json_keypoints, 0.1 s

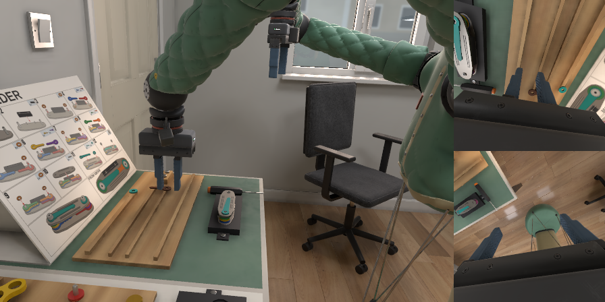R 537 84 1114, 0 0 -100, 0 -100 0, 110. L 694 411 884, -1 0 -100, 97 26 -1, 27. Base. Camera 360 993 1190, 31 -89 -32, -94 -34 4
{"right": {"points": [537.3, 84.2, 1234.3, 537.1, 148.9, 1114.1, 537.0, 18.9, 1114.5]}, "left": {"points": [694.5, 411.2, 1003.8, 716.1, 417.1, 883.6, 671.0, 404.9, 884.0]}, "base": [0.0, 0.0, 0.000]}

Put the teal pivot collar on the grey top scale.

{"right": {"points": [537.4, 84.2, 1234.2, 537.2, 148.8, 1114.0, 537.1, 18.8, 1114.4]}, "left": {"points": [743.4, 404.9, 1001.7, 765.8, 410.7, 881.7, 720.6, 398.6, 881.8]}}
